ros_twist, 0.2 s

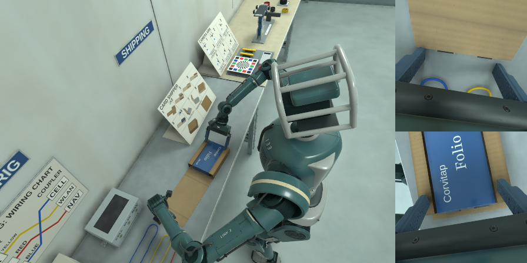R 419 -141 60, 8 57 -82, 99 -14 0, 110. L 491 322 12, 0 1 -100, -98 21 0, 109. Base. Camera 64 578 1168, 34 -54 -77, -91 -40 -12

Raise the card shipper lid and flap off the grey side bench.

right_twist: {linear: {x: 0.000, y: 0.000, z: 0.000}, angular: {x: 0.00, y: 0.00, z: 0.00}}
right_gripper: {position: 0.110}
left_twist: {linear: {x: -0.001, y: 0.003, z: 0.023}, angular: {x: -0.07, y: -0.27, z: 0.03}}
left_gripper: {position: 0.109}
cmd_vel: {linear: {x: 0.000, y: 0.000}, angular: {z: 0.00}}
